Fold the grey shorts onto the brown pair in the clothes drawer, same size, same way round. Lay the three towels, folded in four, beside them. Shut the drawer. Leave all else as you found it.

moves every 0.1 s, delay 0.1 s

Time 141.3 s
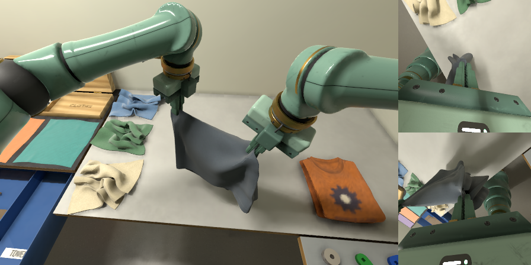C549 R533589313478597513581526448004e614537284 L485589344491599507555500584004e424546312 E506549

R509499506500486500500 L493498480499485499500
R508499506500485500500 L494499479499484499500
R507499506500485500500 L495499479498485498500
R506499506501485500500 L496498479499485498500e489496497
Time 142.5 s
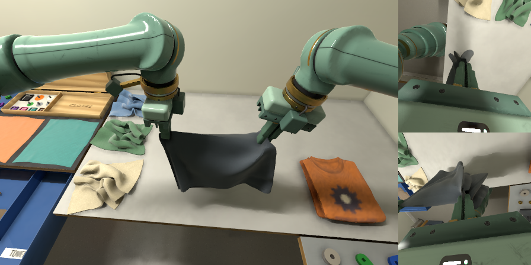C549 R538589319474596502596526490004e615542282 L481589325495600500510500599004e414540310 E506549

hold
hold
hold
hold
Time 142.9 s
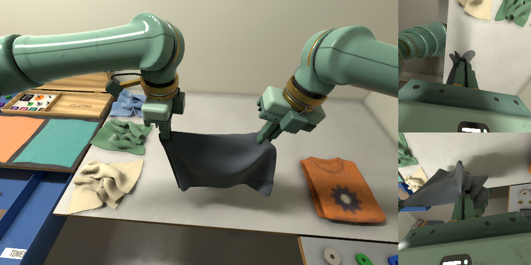C549 R538589319474596502596526490004e615542282 L481589325495600500511500599004e414540310 E506549

hold
hold
hold
hold
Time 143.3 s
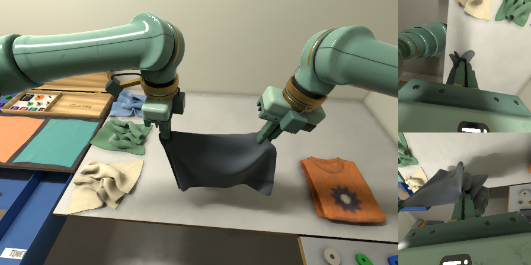C549 R538589319474596502596526490004e615542282 L481589325495600500511500599004e414540310 E506549

E499503
E493519
E484541
E478557
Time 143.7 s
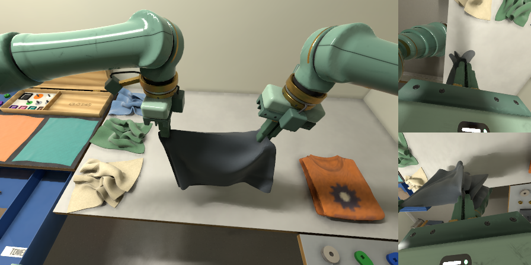C551 R537588320474596502596526491004e615541284 L480588325495600500509500600004e413539309 E505551

E479552
hold
hold
hold
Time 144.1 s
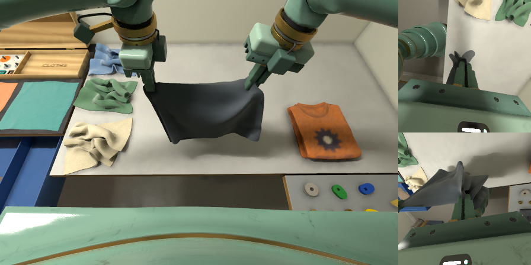C563 R530585326474596500596526499004e610538296 L473584326495600500501500600004e407535305 E500562

hold
hold
hold
hold
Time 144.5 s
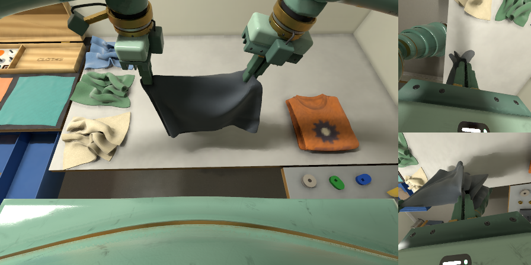C563 R529584326474596500596526499004e610537297 L472584326495600500501500600004e406535304 E500563

hold
B498502500
B493506500
B487511500
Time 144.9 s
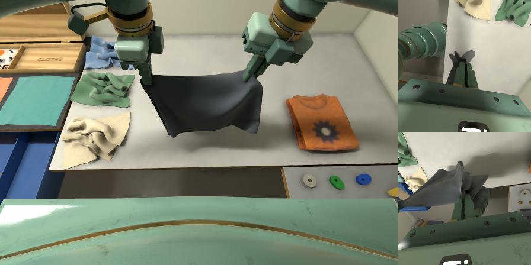C563 R529585326474596500596526499004e609537295 L472584326495600500501500600004e406535303 E500563

B481516500
B475521500
B471524500
B468527500
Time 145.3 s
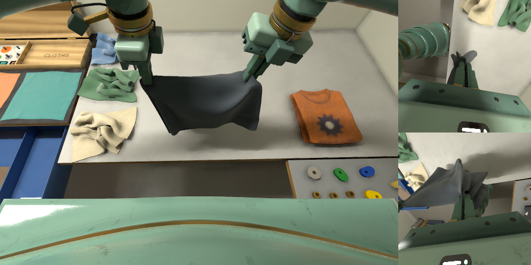C563 R529585326474596500596526499004e608537295 L472584326495600500501500600004e405535302 E500563

B465530500
B462533500
B460534500
B459535500
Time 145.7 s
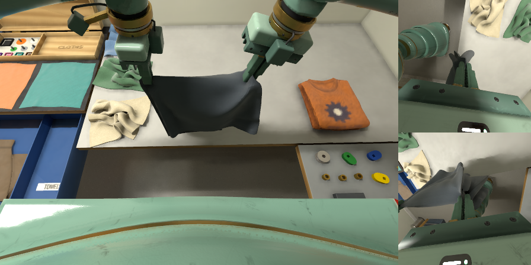C563 R529585326474596500596526499004e608537294 L472584326495600500501500600004e404535302 E500563

B459534501
B460533501
B463531500
B466530500
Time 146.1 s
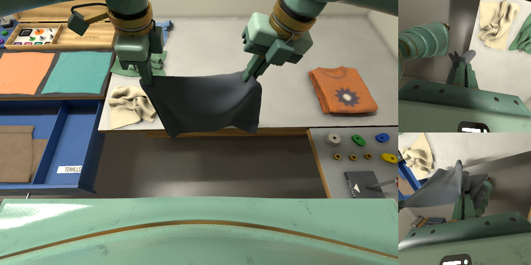C563 R529584326474597500597526499004e608537295 L472584326495600500501500600004e405535303 E500563

B469527500
B473523500
B478518500
B483514500
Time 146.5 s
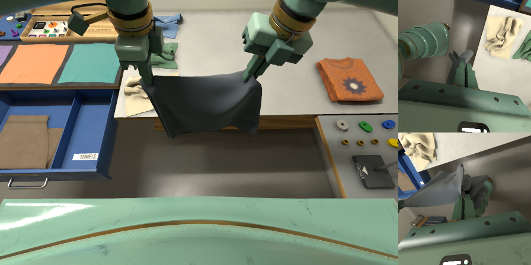C563 R529584326474597500597526499004e610537296 L472584327495600500501500600004e406535304 E500563

B489509500
B495504500
B499504500
B500507500
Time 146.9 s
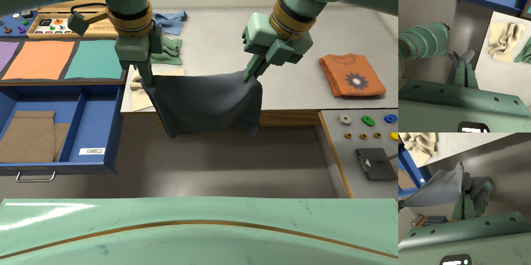C563 R529584326474597500597526499004e610537297 L472584326495600500501500600004e406535305 E500563

B500512500
B500519500
B500525500
B500529500
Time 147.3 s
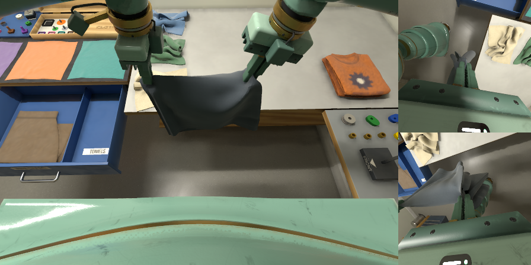C563 R529584326474596500596526499004e608537297 L472584326495600500501500600004e405535304 E500563

B500535500
B500540500
L498499499 B500544500
B500549501
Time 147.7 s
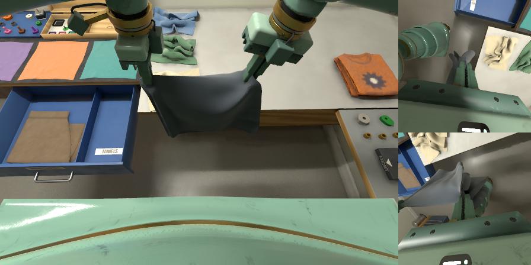C563 R529584326474596500596526499004e607537297 L472584326495600500501500600004e404535304 E500563

B500553500
B500554500
B500556500
B500559500
